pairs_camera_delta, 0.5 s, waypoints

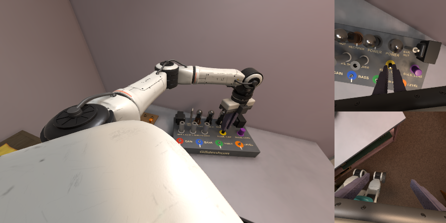R 352 309 8, 0 77 64, 47 57 -68, 128. L 299 78 570, 0 77 64, 97 -17 20, 13. Base. Head 62 40. Camera 1334, 0 -77 -64

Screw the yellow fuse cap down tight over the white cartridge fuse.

R: position x=+0 y=+0 z=+0 | L: position x=-10 y=-81 z=-65 rotation rx=+0.0 ry=-11.0 rz=-9.5 grip=+22 | base forward=+0 left=+0 turn_left=+0.0
